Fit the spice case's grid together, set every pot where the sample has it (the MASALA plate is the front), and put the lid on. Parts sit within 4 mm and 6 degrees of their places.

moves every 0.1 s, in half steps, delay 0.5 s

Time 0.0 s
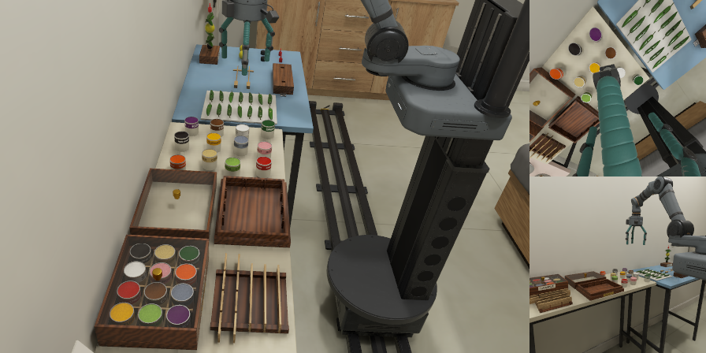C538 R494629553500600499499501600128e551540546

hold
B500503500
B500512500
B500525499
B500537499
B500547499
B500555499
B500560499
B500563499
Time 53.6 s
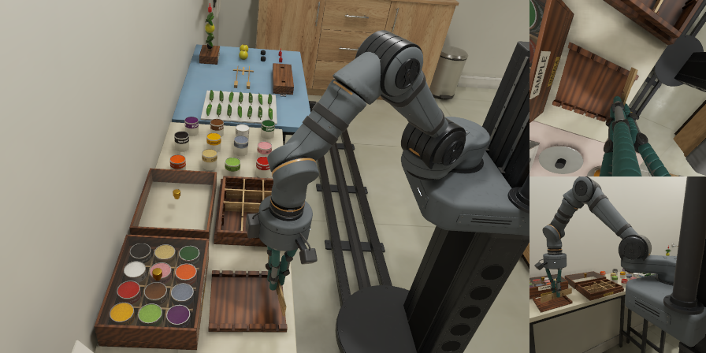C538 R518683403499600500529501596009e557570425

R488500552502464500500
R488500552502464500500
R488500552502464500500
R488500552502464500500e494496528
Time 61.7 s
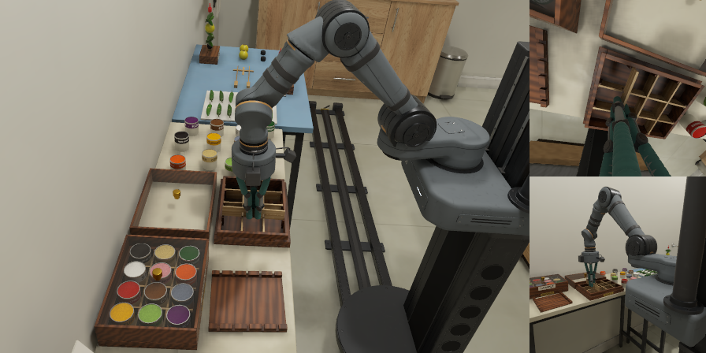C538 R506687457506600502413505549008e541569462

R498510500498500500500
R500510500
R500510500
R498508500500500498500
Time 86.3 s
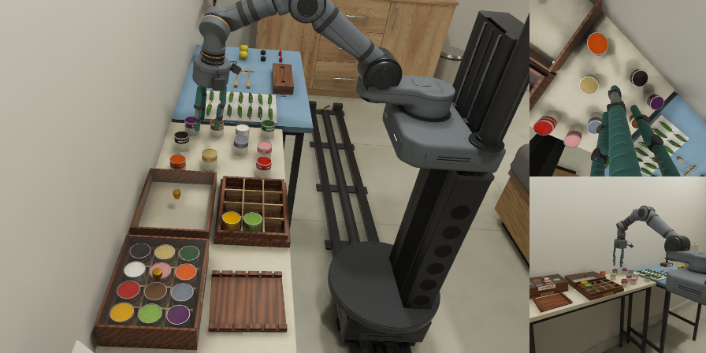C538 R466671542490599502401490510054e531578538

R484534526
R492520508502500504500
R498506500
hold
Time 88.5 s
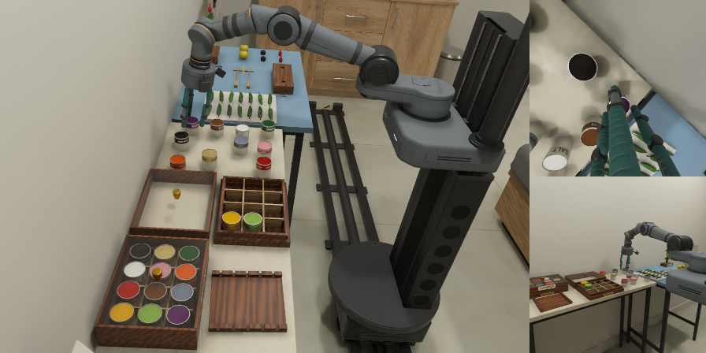C538 R453688568486599503402485509054e520600556

hold
hold
R500500500498500500495
hold
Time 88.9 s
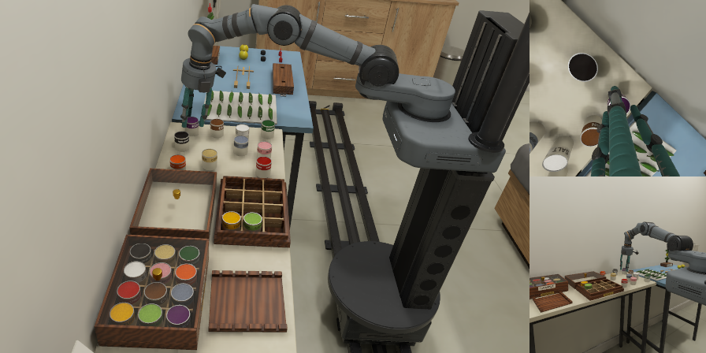C538 R453688568486599503402485509048e520600556

R500500502500500500500
hold
hold
hold
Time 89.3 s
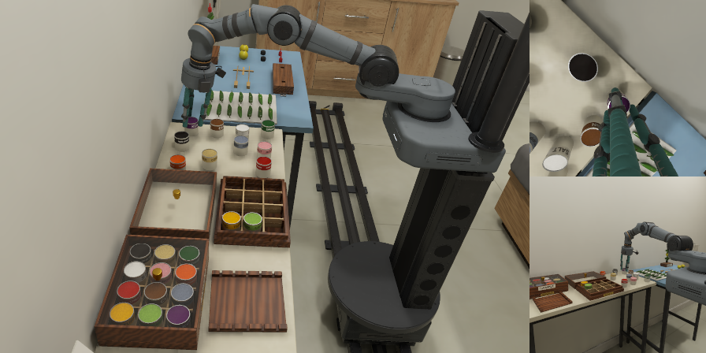C538 R453688568486599503402485509044e520600556

hold
R502476498
R504450496500498500500
R510424484500496500500
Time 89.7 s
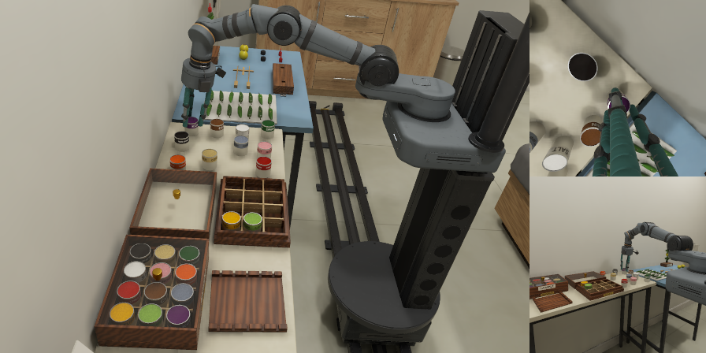C538 R453688568486599502402485510044e520600557

R520414466500494498500
R536428442500494498500
R545452420500494500500
R553474408500494500500e544426440
R555490406500494498500
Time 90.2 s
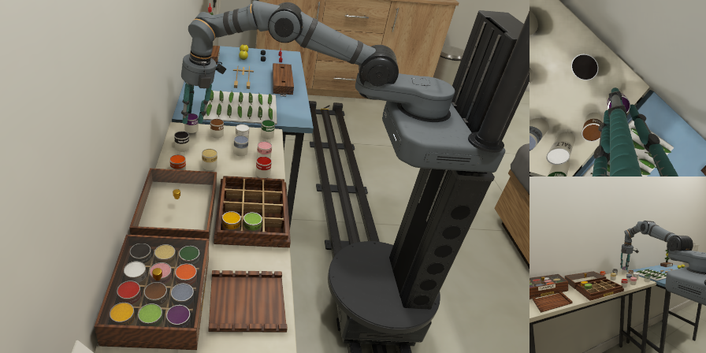C538 R453682568485599502402485509044e521597556

R555500406500494496500
R555500408500492498500
R557500406500492498500
R557500404500494498500
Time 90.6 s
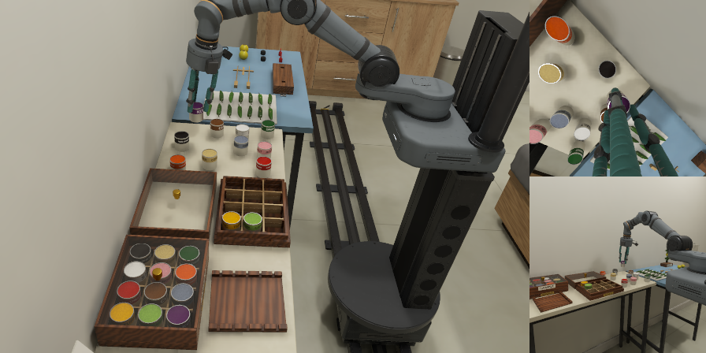C538 R459667556485599502401485505044e529581549

R555500406500494498500
R553500406500494498500
R553500406498494498500
R555500406498494500500
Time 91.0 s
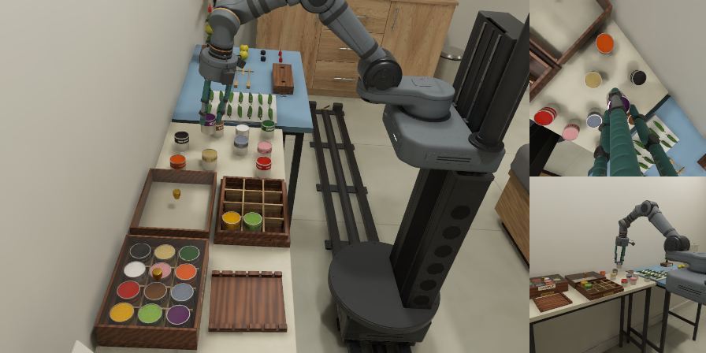C538 R471666536485599501401485500044e537570537

R555500408500494500500
R555500406500492498500
R553500406500492498500
R553500406500494500500
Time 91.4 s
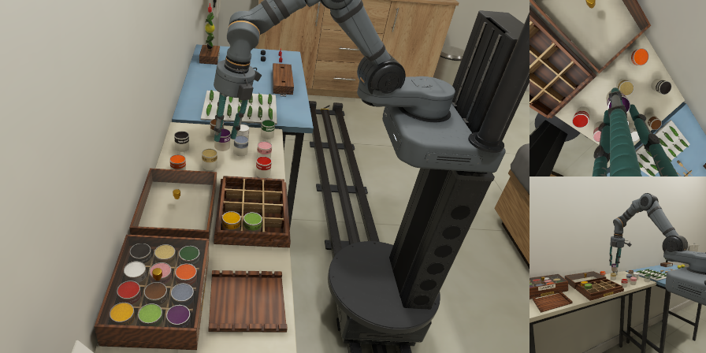C538 R483666515485599501401485495044e545564525

R553500406500494500500
R555500406498494498500
R553500406498494498500
R553502408498494500500
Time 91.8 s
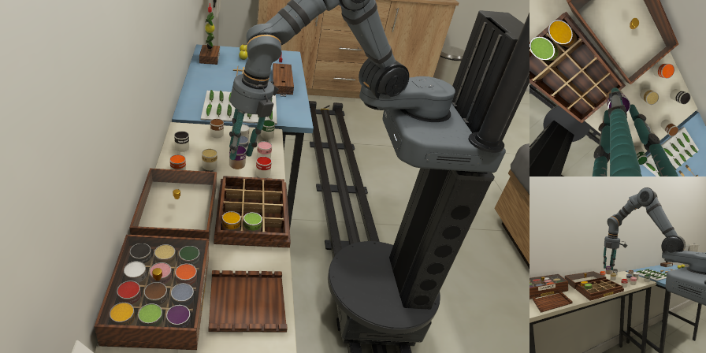C538 R495666494485599500402485490044e553561514

R551508410500494500500
R547514420500494500500
R530526450
R510532480498498500500
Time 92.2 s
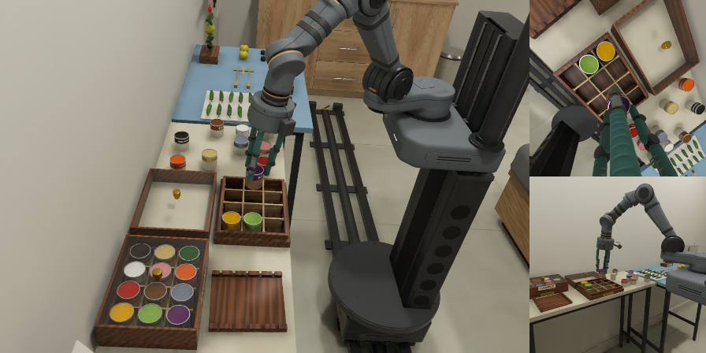C538 R507666473486599499402486486044e559561502

R500522498
hold
hold
hold
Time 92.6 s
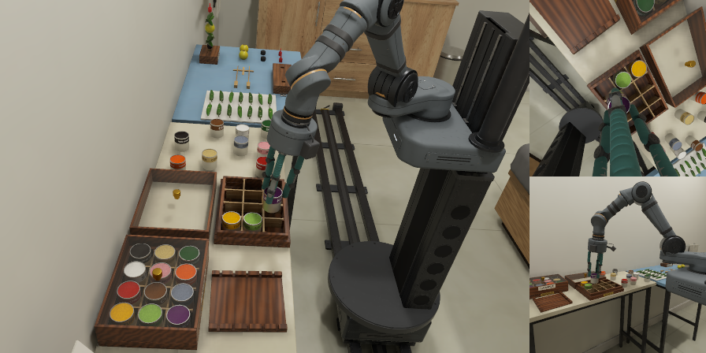C538 R518668454486599499403486481044e564563490

R500500500
hold
hold
R500518500502504500500
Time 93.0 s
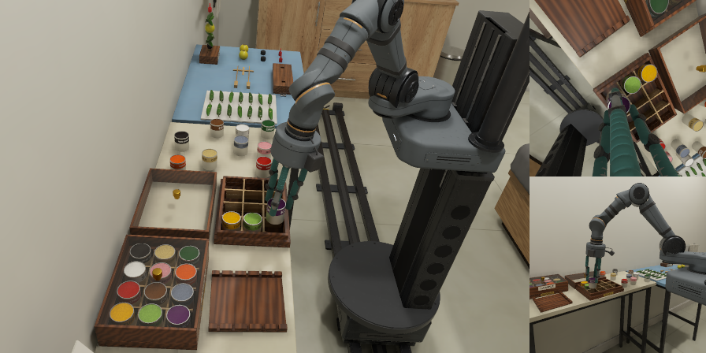C538 R519673451486599498403486481044e563564487

R502538500502508500500
R500548498
R500546500500502500500
R500538500
R500526500
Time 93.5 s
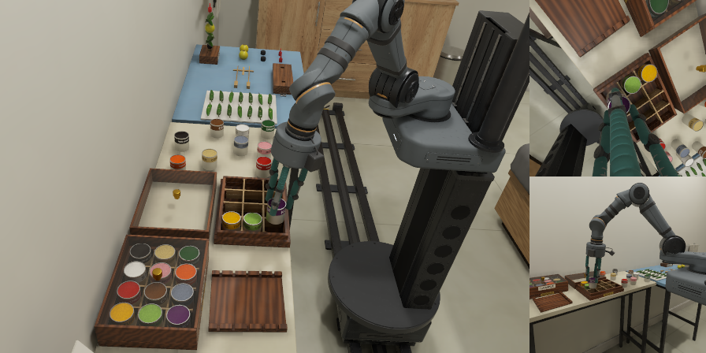C538 R519673451486599498403486481044e563564487

R502514500
hold
hold
hold
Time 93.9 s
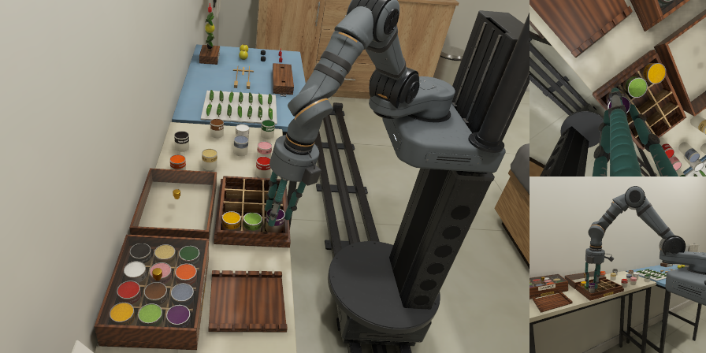C538 R519682451486599500402486484044e560568483

R498500500500500500511
hold
hold
hold
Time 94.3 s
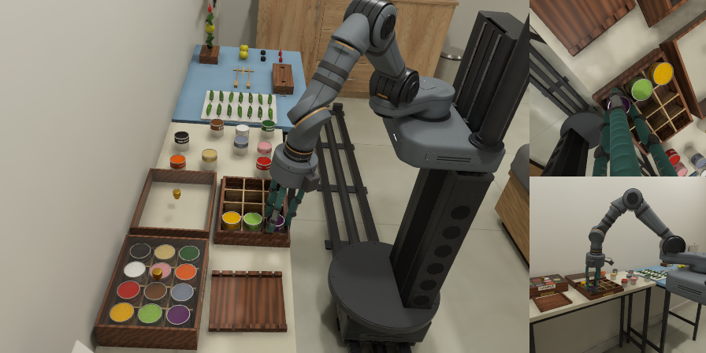C538 R520686451486599500402486484044e559570482

hold
hold
R500478500500502500500
R500458508
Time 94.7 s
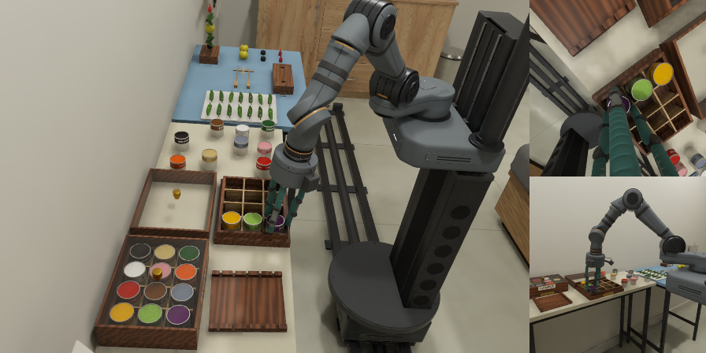C538 R520686451486599500402486484052e559570482

R496458538500506498500
R492470572500510494500
R489484592498512494500
R491494598498512494500
R491498598500512494500
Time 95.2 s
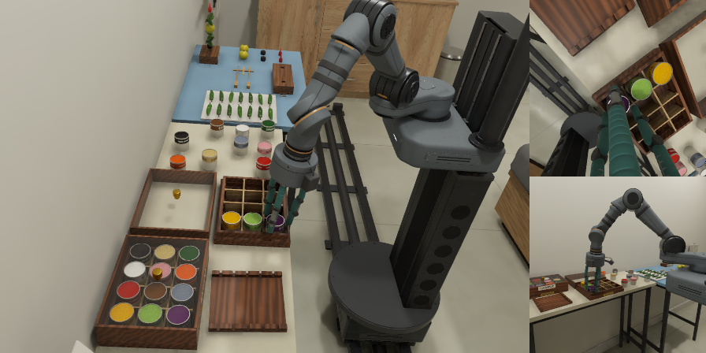C538 R519684451486599500402486485055e560569482

R489500598500514492500
R489500600500514492500
R489500600500512494500
R491502598500512494500e488494552
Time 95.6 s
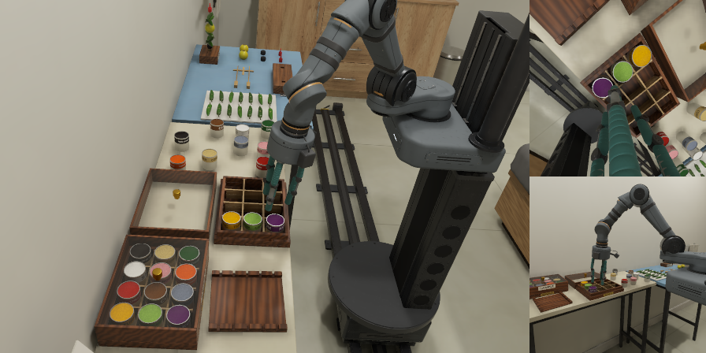C538 R518677465489599500401489491055e560563494

R491502596502514492500e486496550
R491506590502512494500
R491508584502510494500
R494514562502508496500
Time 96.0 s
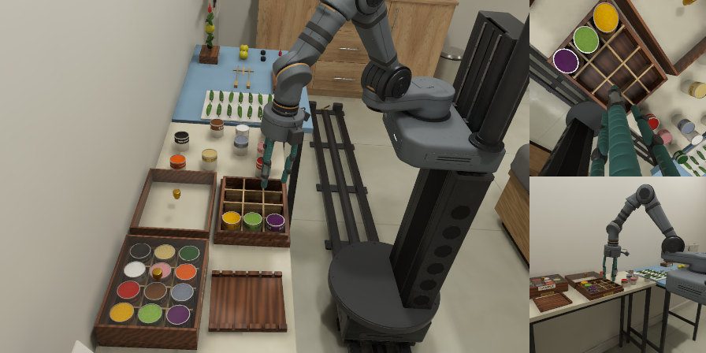C538 R516677486493600499400493501055e557560508

R496518534500506498500
R498512512
hold
R500500500502500500500
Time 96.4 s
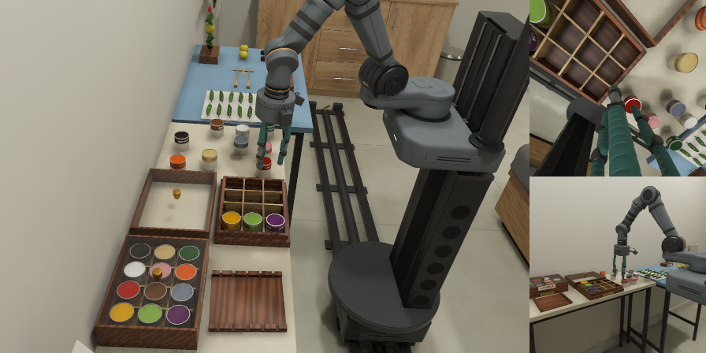C538 R514677507498600500401498510055e554559520

hold
hold
hold
R498518502
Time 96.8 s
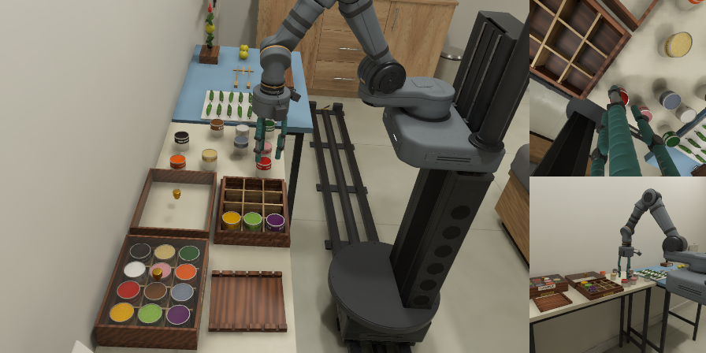C538 R513680516500600499401500515055e551561525

R496538500
R496540500
R498530500
R502516500
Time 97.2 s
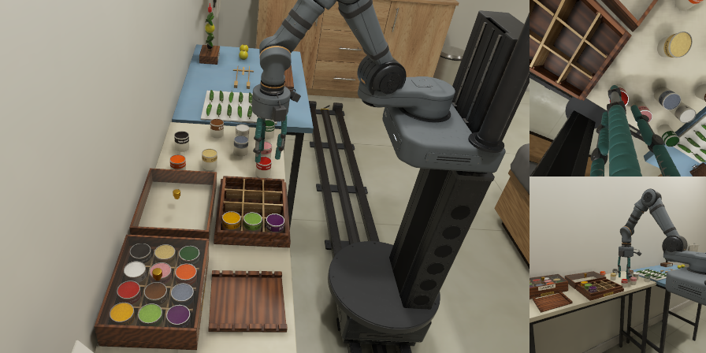C538 R513680516500600500401500515055e551561525

hold
R500500500
hold
R498500500500500500485
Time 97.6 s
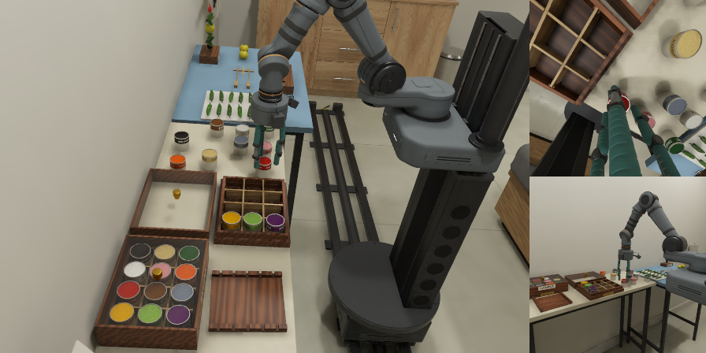C538 R512686517500600500401500515055e546564524

hold
R500500500
hold
hold
hold
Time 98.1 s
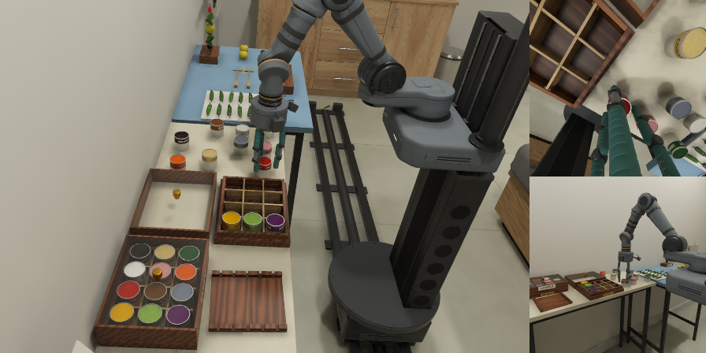C538 R512688517500600500401500515055e545565524

hold
hold
R500476500
R498452496
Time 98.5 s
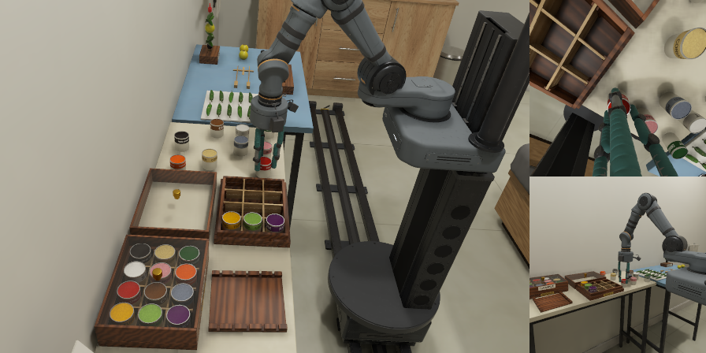C538 R512688517500600500401500515043e545565524

R492432478
R484424454500502500500
R474440428
R465462408500502500500
R459484400
R459496398500502500500
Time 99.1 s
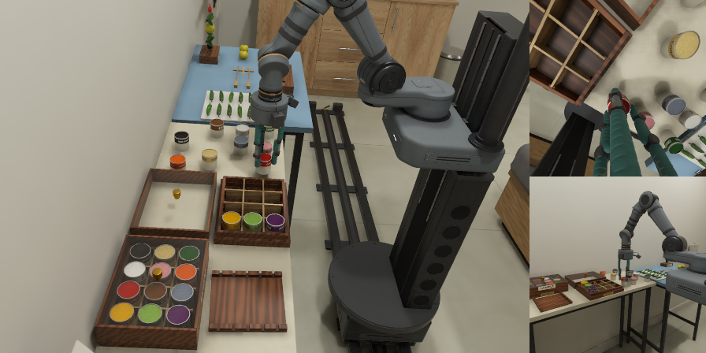C538 R512683516500600500401500515043e548562524

R459500398
R459500396498502502500
R461504400
R465508410
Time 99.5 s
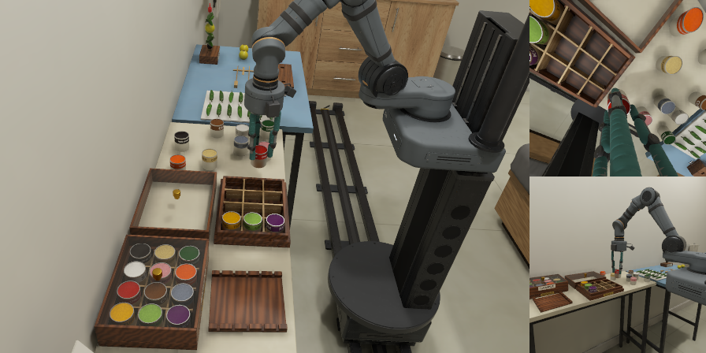C538 R507670502500600500401500516043e552561518

R474514434
R482516460498502502500
R490510484498502502500
hold
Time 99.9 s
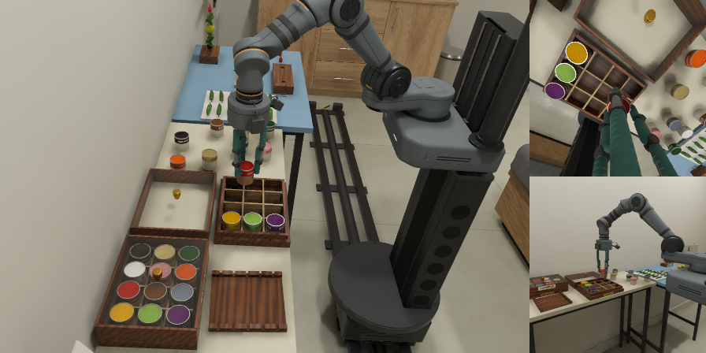C538 R498670480501600501402501518043e545570503

R500500500
hold
hold
hold
